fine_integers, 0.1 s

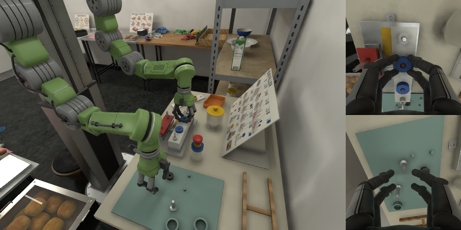R 489 -258 94, 0 0 -100, 15 99 0, 37, tips 18 -27 147, 18 26 147, -18 26 147, -18 -26 146. L 480 94 96, 0 0 -100, 100 0 0, 16, tips 18 15 147, 18 -17 147, -18 -17 147, -18 16 147. Camera 682 -530 633, -31 72 -62, 93 35 -5
48882,-25773,9426,-2346,-31302,-65,3664,1833,-2654,14686,1842,2610,14677,-1842,2558,14677,-1843,-2577,14640,47971,9354,9618,22249,22172,9,1588,1847,1532,14710,1842,-1656,14663,-1842,-1731,14679,-1842,1624,14650

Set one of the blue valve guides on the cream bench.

48890,-25779,9416,-2346,-31302,-66,3686,1833,-2640,14684,1842,2657,14671,-1842,2590,14684,-1842,-2531,14689,47947,9355,9578,22253,22175,1,1304,1847,1132,14510,1842,-1256,14463,-1842,-1331,14479,-1842,1324,14450
